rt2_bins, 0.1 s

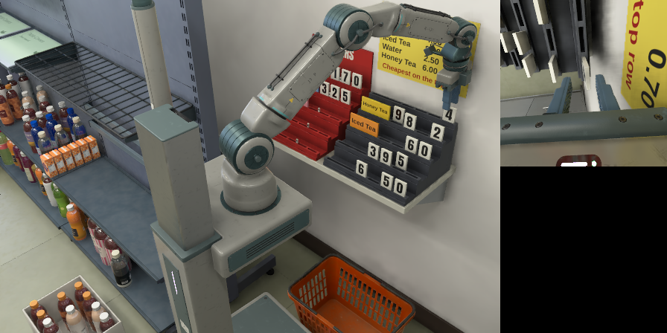R 695 -161 246, 10 0 -99, 99 8 10, 33. Base. Camera -551 -884 1016, 46 67 -58, 79 -61 -7

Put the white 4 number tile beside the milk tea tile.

0 129 127 124 128 128 128 179 128 128 128
